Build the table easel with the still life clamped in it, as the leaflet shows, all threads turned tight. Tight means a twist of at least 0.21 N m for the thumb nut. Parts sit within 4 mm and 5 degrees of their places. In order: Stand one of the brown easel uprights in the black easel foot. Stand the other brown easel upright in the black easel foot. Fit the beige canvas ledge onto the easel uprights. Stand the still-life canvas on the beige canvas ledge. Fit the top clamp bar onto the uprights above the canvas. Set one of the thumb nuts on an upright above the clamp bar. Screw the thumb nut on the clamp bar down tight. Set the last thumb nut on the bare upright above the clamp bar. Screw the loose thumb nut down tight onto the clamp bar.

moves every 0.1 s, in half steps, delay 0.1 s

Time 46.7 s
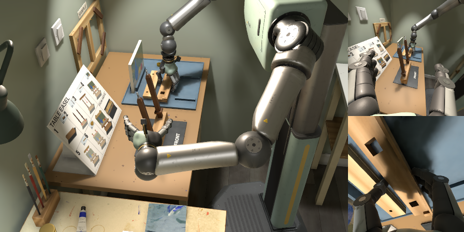C540 R486799667494600501582506444063t500452645i523521647m500532647r477544647e545685693 L475721502495515599600500505126t500576645i523426647m500426647r477426647e552687437

Rt500535493i500484494m500484496r500483498
Rt500532493i500483494m500484496
R502494499t500533493i500480494m500481496r500483498
R502478499
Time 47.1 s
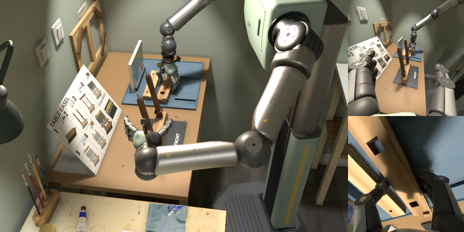C540 R486799667494600501582505444057t500456645i523521646m500531646r477540646e545685693 L475721502495515599600500505126t500576645i523426647m500426647r477426647e552687437

R500456500i500479493
R502434499
R504416495
R510404482
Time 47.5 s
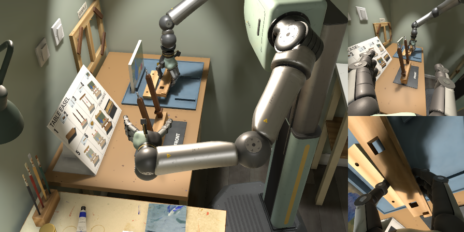C540 R486789666494600501582506444056t500456645i523521647m500530647r477539647e546680696 L475721502495515599600500505126t500576645i523426647m500426647r477426647e552687437

R516400466501500497500
R522404450499500496500
R527408439499498496500
R529414435499498496500e478484495
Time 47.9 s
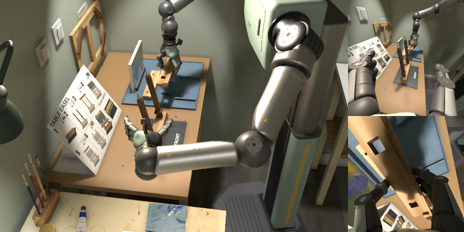C540 R489768658495600501583505444056t500456645i523521647m500530647r477539647e547672699 L475721502495515599600500505126t500576645i523426647m500426647r477426647e552687437

R527418436498500494500e466478492
R525430443e465478490
R520442453499498496500e463466491
R518448459e463456491
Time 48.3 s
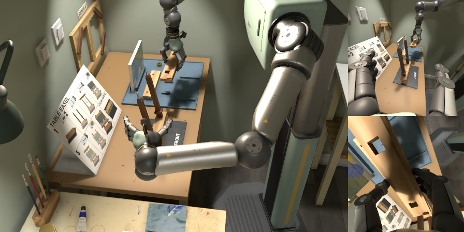C540 R495752646498600501583502444056t500456645i523521647m500530647r477539647e542667699 L475721502495515599600500505126t500576645i523426647m500426647r477426647e552687437

R514448460501500497500e458450487
R512450456499500496500e456450484
R508448454e456450481
R507440445499498496500e448446472
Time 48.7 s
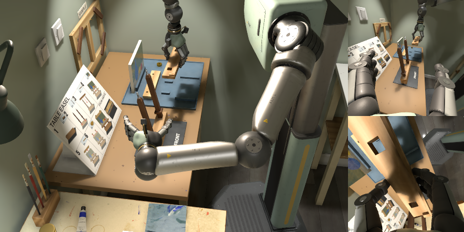C540 R497742636500600501583500445056t500456645i523521647m500530647r477539647e534656697 L475721502495515599600500505126t500576645i523426647m500426647r477426647e552687437

R502432434499500496500e436438458 Le495500503
R494426422499500496500e430430445
R490426416499498496500e430420434
R480430412498498494500e435412423
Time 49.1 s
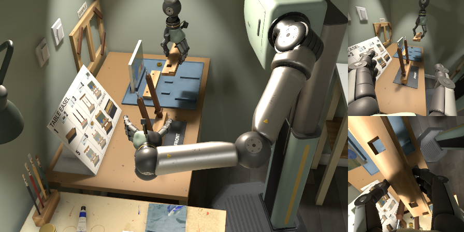C540 R497728621503600500584498445056t500456645i523521647m500530647r477539647e522643689 L475721502495515599600500505126t500576645i523426647m500426647r477426647e552687437

R472436413498498494500e443412418
R462444413498498494500e450410406
R452454417498500494500e460414399
R440462417498500494500e465428396
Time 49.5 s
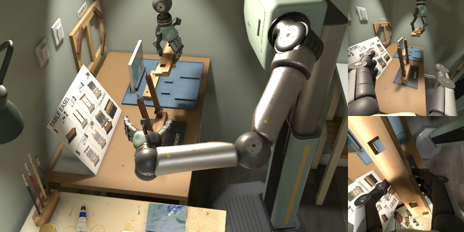C540 R490715602508600500584493446056t500456645i523521647m500530647r477539647e510624671 L475721502495515599600500505126t500576645i523426647m500426647r477426647e552687437

R434472422498498497500
R426480424498498497500
R423486426498498497500
R428498435498498497500
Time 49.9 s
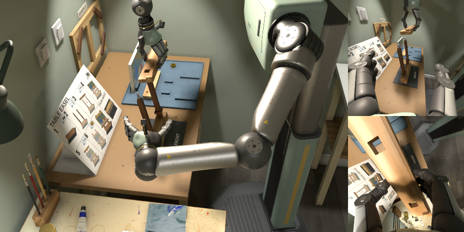C540 R475710585512599499584489447056t500456645i523521647m500530647r477539647e502614649 L475721502495515599600500505126t500576645i523426647m500426647r477426647e552687437

R444516444
R466530463499500498500
R490536485
R504532499
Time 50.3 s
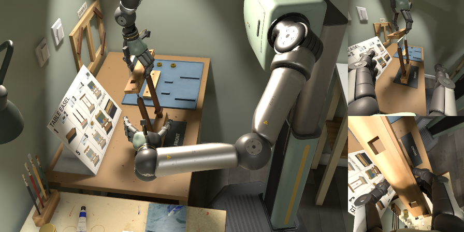C540 R464714573515599499584487448056t500456645i523521647m500530647r477539647e496618633 L475721501495515599600500505126t500576645i523426647m500426647r477426647e552687437

Re497506492
R505502504
hold
hold
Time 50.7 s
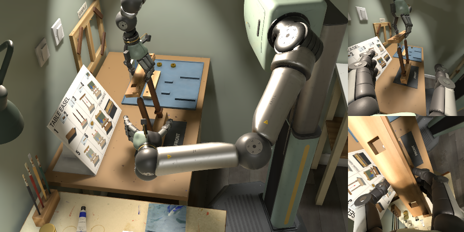C540 R464718574514599498584487448056t500456645i523521647m500530647r477539647e496620632 L475721502495515599600500505126t500576645i523426647m500426647r477426647e552687437

hold
hold
R503498505
hold
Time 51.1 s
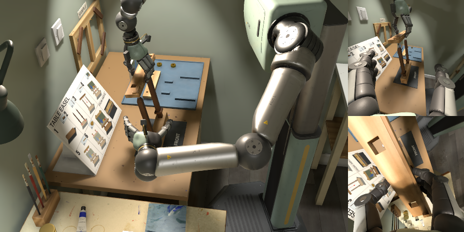C540 R464718573514599498584487448056t500456645i523521647m500530647r477539647e496620632 L475721502495515599600500505126t500576645i523426647m500426647r477426647e552687437

R503498505
hold
hold
R506510501500498500500
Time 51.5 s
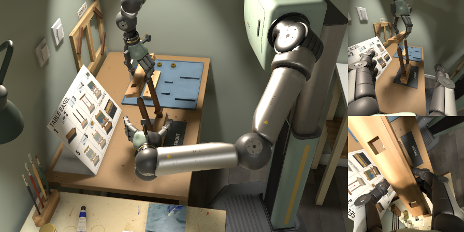C540 R464718574514599498584487448056t500456645i523521647m500530647r477539647e496620632 L475721502495515599600500505126t500576645i523426647m500426647r477426647e552687437

R510522501502496499500
R511528502
R509526503500498500500
R508526504
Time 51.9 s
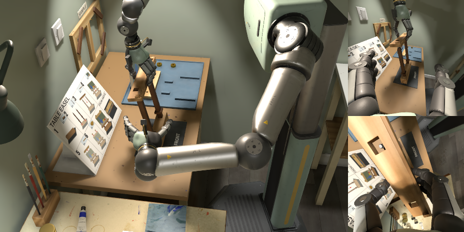C540 R466723573515599499585487449056t500456645i523521647m500530647r477539647e495622631 L475721502495515599600500505126t500576645i523426647m500426647r477426647e552687437

R509528503
R508530502
R508530502
R508532502
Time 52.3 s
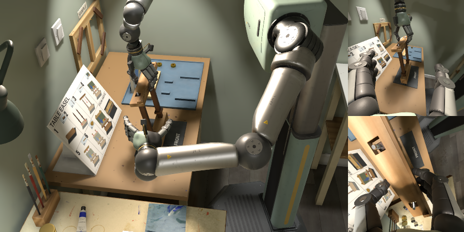C540 R467729573515599499585487450056t500456645i523521647m500530647r477539647e494626631 L475721502495515599600500505126t500576645i523426647m500426647r477426647e552687437

R508534502
R511540502
R511544502
R513550501e493528490
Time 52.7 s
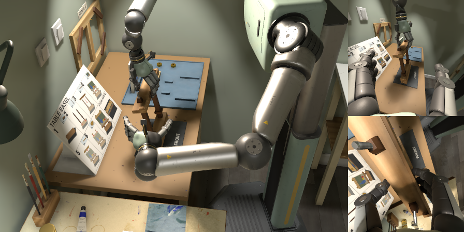C540 R468738573515599499585487450056t500456645i523521647m500530647r477539647e492631631 L475721502495515599600500505126t500576645i523426647m500426647r477426647e552687437

R513552501i500479492r500485498e494530487
R514556500e494536487
R514558500e494540487
R513554501e495538489
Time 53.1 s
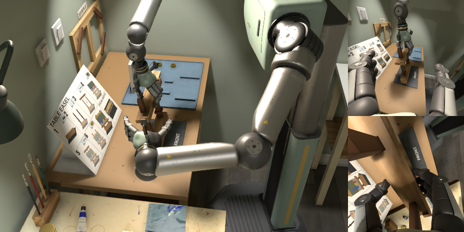C540 R471751573515599499585487450056t500456645i523521647m500530647r477539647e491638629 L475721502495515599600500505126t500576645i523426647m500426647r477426647e552687437

R516558502e495540489
R516558502e497544488
R514556500e499540484
R513554501
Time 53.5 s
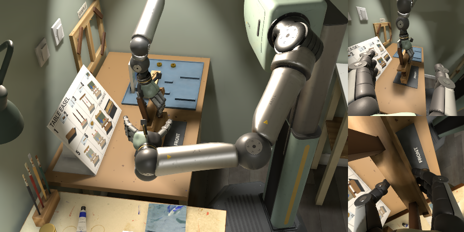C540 R473764572515599499585486450056t500456645i523521647m500530647r477539647e490647627 L475721502495515599600500505126t500576645i523426647m500426647r477426647e552687437

R513550501
R513544501e502542492
R508532502e504544502
R507522503e503532501
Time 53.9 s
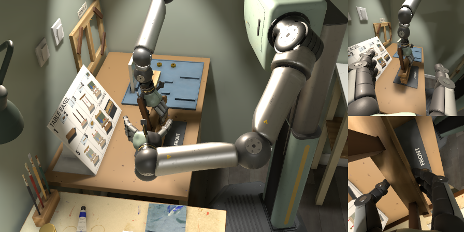C540 R475775572515599499585487450056t500456645i523521647m500530647r477539647e491655625 L475721502495515599600500505126t500576645i523426647m500426647r477426647e552687437

R505512504
R504504502
hold
hold
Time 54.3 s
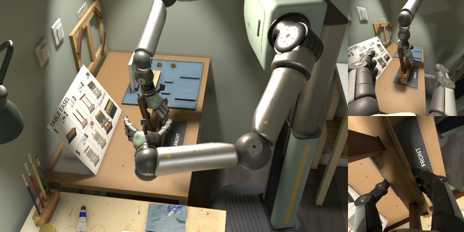C540 R476777572515599499585487450056t500456645i523521647m500530647r477539647e491659625 L475721502495515599600500505126t500576645i523426647m500426647r477426647e552687437

hold
Rt500517498i500489496m500491498r500493499
Rt500499500i500499500m500499500r500500501
Ri500501500m500501500r500501500
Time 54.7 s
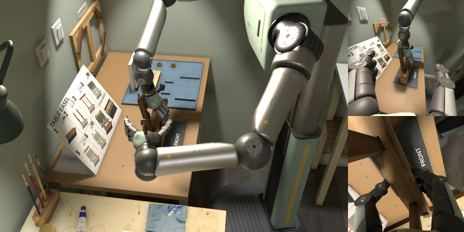C540 R476777572515599499585487450057t500456645i523521647m500530647r477539647e491659625 L475721502495515599600500505126t500576645i523426647m500426647r477426647e552687437

hold
Rt500501500i500501500m500501500r500501500
R501496502t500499500i500501500m500501500r500501500
R499480503t500496500i500505500m500505500r500505500
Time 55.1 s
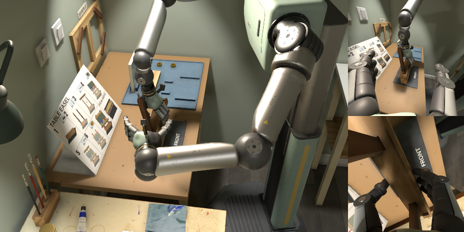C540 R476777572515599499585487450061t500454644i523523647m500532647r477541647e491659625 L475721502495515599600500505126t500576645i523426647m500426647r477426647e552687437

R497464502t500492500i500512499m500512500r500508500
R495448503t500489500i500517499m500516500r500510500
R499438503t500493501i500517500
R510424501t500497500i500515500r500503500
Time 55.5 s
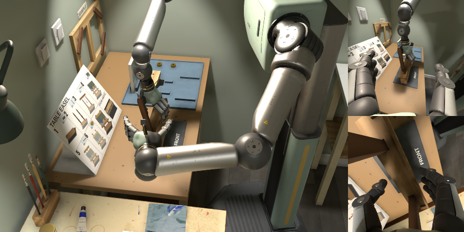C540 R475769572515599499585487449081t500446645i523536647m500544647r477549647e491655627 L475721502495515599600500505126t500576645i523426647m500426647r477426647e552687437

R526418500t500501500i500510500r500499500
R544412495t500503500e503444519
R558414497t500503500
R564416513498498501500t500503500
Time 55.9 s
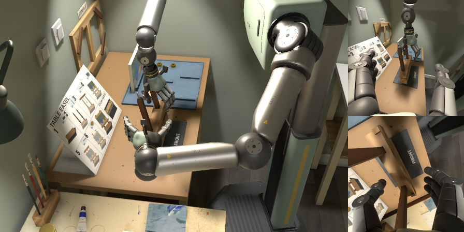C540 R481751571514599499585487450085t500446645i523548647m500548647r477550647e491644632 L475721502495515599600500505126t500576645i523426647m500426647r477426647e552687437

R564426535497496502500t500503500i500501500
R555448565494492506500
R547470589493490507500
R536488606492490510500e548488612
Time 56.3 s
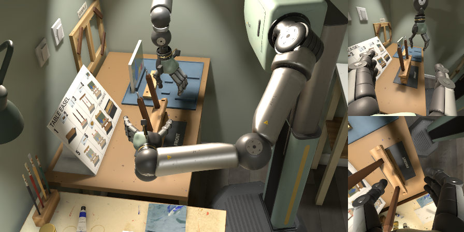C540 R494737580510599496588489454083t500448645i523549647m500548647r477550647e495634646 L475721502495515599600500505126t500576645i523426647m500426647r477426647e552687437

R527496609492490510500e559494615
R516500607492490510500e570504617
R504500608492490510500e582512614
R492500604493490512500e591520608
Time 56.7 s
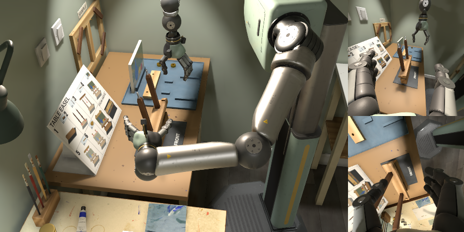C540 R498737604503600491592494461082t500449645i523549647m500548647r477549647e508633672 L475721502495515599600500505126t500576645i523426647m500426647r477426647e552687437

R482500603493490512500e598538598
R472500602492492510500
R464500601492492510500
R459498597493492512500
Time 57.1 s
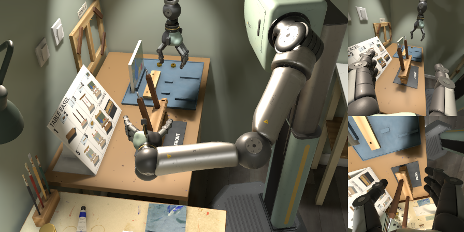C540 R493737626496599485595499468082t500449645i523549647m500548647r477549647e530640694 L475721502495515599600500505126t500576645i523426647m500426647r477426647e552687437

R455500595495492511500
R448500592495492511500
R446500589495492511500
R441500585497492509500
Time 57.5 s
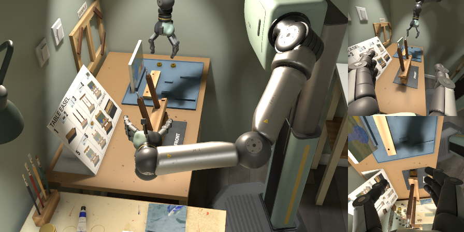C540 R482737647490597480596505473082t500449645i523549647m500548647r477549647e546645702 L475721502495515599600500505126t500576645i523426647m500426647r477426647e552687437

R435498583497492509500
R431498581494494509500e485490491
R431498577496494508500
R429496578497494509500
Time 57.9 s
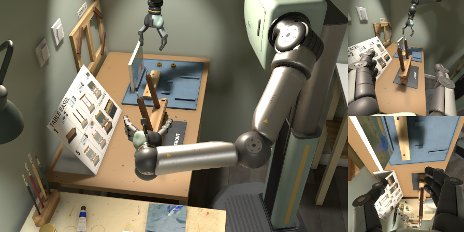C540 R467737665485596475597509478082t500449645i523549647m500548647r477549647e547645703 L475721502495515599600500505126t500576645i523426647m500426647r477426647e552687437

R430500580497494509500
R430502580497494509500
R436510571496494508500
R452530554497496507500
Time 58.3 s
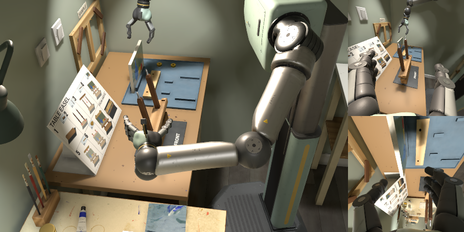C540 R451737682481594471598514483082t500449645i523549647m500548647r477549647e538644699 L475721502495515599600500505126t500576645i523426647m500426647r477426647e552687437

R468550535
R486552519
R497540507501500502500
R504520499
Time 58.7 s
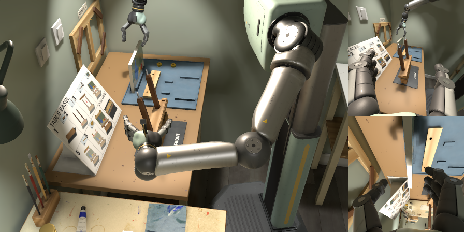C540 R445748689480593469598515484082t500449645i523549647m500548647r477549647e528648693 L475721502495515599600500505126t500576645i523426647m500426647r477426647e552687437

hold
hold
hold
hold
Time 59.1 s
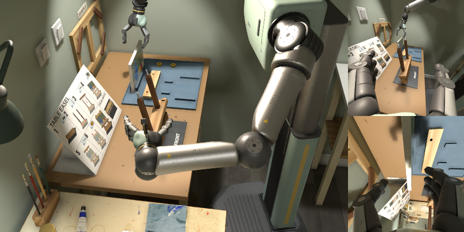C540 R445749689480593469597516484082t500449645i523549647m500549647r477549647e528649693 L475721502495515599600500505126t500576645i523426647m500426647r477426647e552687437

hold
R502496496
hold
R502496496
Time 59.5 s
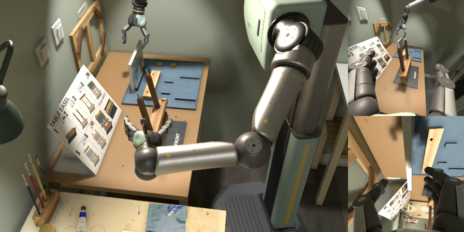C540 R445749689480593469597516484082t500449645i523549647m500549647r477549647e528649693 L475721502495515599600500505126t500576645i523426647m500426647r477426647e552687437

hold
hold
hold
R504514499t500503500i500497500m500497500r500498500
